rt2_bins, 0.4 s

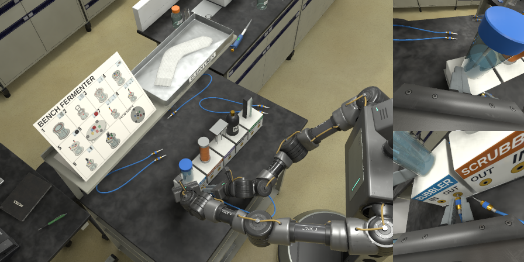R 674 12 57, 79 -15 -59, -45 -80 -40, 14. L 781 33 130, 40 -67 -62, -86 -50 -1, 0. Base. Camera 472 747 1659, 16 -54 -83, -98 -19 -7

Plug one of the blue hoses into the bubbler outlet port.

0 129 127 128 128 128 128 255 128 128 128 128 128 128 255 128 128 128
